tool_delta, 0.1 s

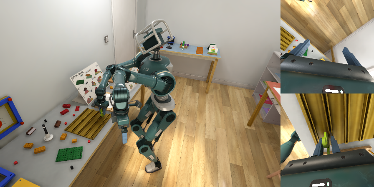R -295 885 1043, -1 100 0, -95 -1 31, 24. L -69 569 538, 0 100 0, 27 0 -96, 110. Base. Camera 932, 2 55 84, 100 -3 0

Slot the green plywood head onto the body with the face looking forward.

R500500500500500500476 B500500500
